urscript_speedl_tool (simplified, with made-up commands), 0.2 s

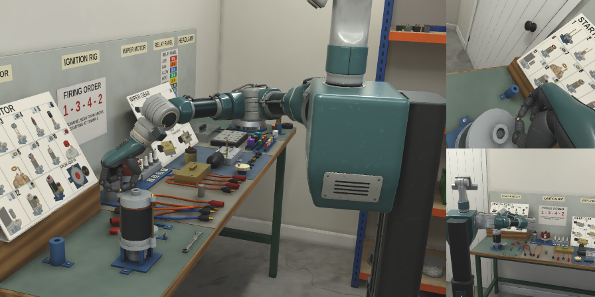R -238 479 1213, 0 100 0, -96 0 -27, 0, tips 17 35 107, 19 54 109, 7 44 64, -10 43 57, -22 42 52. Base. Camera 656, 1 28 96, 100 -4 0

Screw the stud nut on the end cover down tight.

speedl(in_tool([0.000, 0.000, 0.000, -0.01, 0.01, 0.60]), a=5)
rq_move(255)
set_thumb([0.000, 0.000, 0.000])
set_index([0.000, 0.000, 0.000])
set_middle([0.000, 0.000, 0.000])
set_ring([0.000, 0.000, 0.000])
set_little([0.000, 0.000, 0.000])
set_base([0.000, 0.000, 0.00])
